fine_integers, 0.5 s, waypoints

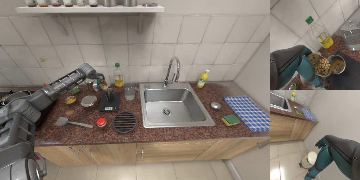R 398 -497 1038, 0 0 -100, 100 0 0, 96, tips 15 -12 123, 21 106 124, 4 106 125, -13 107 122. L 470 730 993, -6 8 -100, -80 -60 0, 80, tips 17 3 125, 21 -91 126, 3 -92 125, -12 -91 121. Base. Head 47 42. Camera 217 61 1538, 51 54 -67, 73 -68 0
39755,-49719,103770,-22213,-22214,-15,9600,1493,-1203,12307,2112,10564,12424,394,10632,12533,-1255,10668,12163,46969,73047,99295,-27683,13819,1354,7985,1658,337,12480,2062,-9132,12565,345,-9165,12491,-1250,-9072,12125,0,0,0,8174,7368

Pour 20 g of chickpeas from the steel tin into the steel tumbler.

39780,-49663,103787,-22211,-22208,-5,9600,1492,-1200,12307,2112,10562,12425,393,10631,12533,-1256,10666,12164,46309,73919,100299,-29005,14333,-4186,6488,1544,-3363,12480,2042,-6992,12467,369,-7559,12321,-1246,-8517,12135,0,0,5,8172,7368
